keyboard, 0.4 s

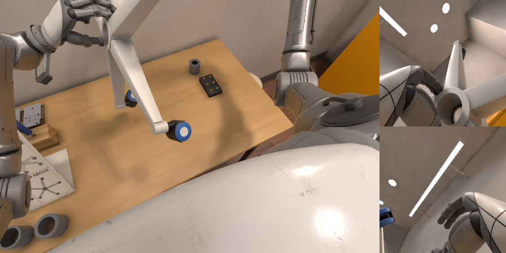R 95 178 569, -90 0 -44, -8 -99 15, 46, tips 14 20 134, 26 82 135, 7 82 135, -11 44 71. L -203 297 445, 81 39 44, -42 91 -3, 69, tips 10 0 134, 24 -81 135, 10 -90 135, -11 -46 60. Base. Camera 732, 0 88 47, 100 0 0

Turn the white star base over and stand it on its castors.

R> w1 x1 L> d1 f20 w3 k6 j11 x15
